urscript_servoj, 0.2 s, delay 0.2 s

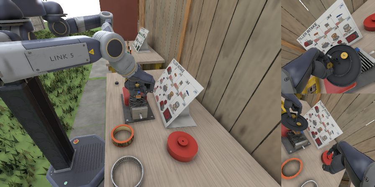R joints 81 93 -89 108 92 -53 3, 463 -290 321, 0 0 -100, 90 43 0, 22, tips 14 21 125, 16 73 125, 7 43 74, -10 41 66, -22 39 60. L joints 23 93 -111 101 49 -65 92, 501 45 221, 0 1 -100, -100 4 0, 8, tips 16 -31 124, 16 -64 125, 7 -44 70, -10 -40 62, -21 -40 56. Torso joints 634. Base. Camera 380 -688 606, 18 81 -56, 98 -20 1
servoj([1.4083, 1.6258, -1.5538, 1.8921, 1.5999, -0.9247, 0.0496]) # right
rq_move(197) # right
set_thumb([0.014, 0.021, 0.125]) # right
set_index([0.016, 0.073, 0.125]) # right
set_middle([0.007, 0.043, 0.074]) # right
set_ring([-0.010, 0.041, 0.066]) # right
set_little([-0.022, 0.039, 0.060]) # right
servoj([0.3965, 1.6222, -1.9372, 1.7703, 0.8465, -1.1382, 1.6106]) # left
rq_move(234) # left
set_thumb([0.016, -0.031, 0.124]) # left
set_index([0.016, -0.064, 0.125]) # left
set_middle([0.007, -0.044, 0.070]) # left
set_ring([-0.010, -0.040, 0.062]) # left
set_little([-0.021, -0.040, 0.056]) # left
set_torso([0.634])
set_base([0.000, 0.000, 0.0000])

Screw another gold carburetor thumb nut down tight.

servoj([1.4097, 1.6283, -1.5503, 1.8929, 1.6035, -0.9272, 0.0490]) # right
rq_move(196) # right
set_index([0.015, 0.073, 0.125]) # right
servoj([0.5351, 1.7465, -2.0518, 1.7272, 1.1814, -0.5282, 0.7846]) # left
rq_move(255) # left
set_thumb([0.017, -0.046, 0.119]) # left
set_index([0.018, -0.048, 0.120]) # left
set_middle([0.007, -0.044, 0.066]) # left
set_ring([-0.010, -0.041, 0.058]) # left
set_little([-0.021, -0.041, 0.053]) # left
set_torso([0.633])
set_base([0.000, 0.000, -0.0001])
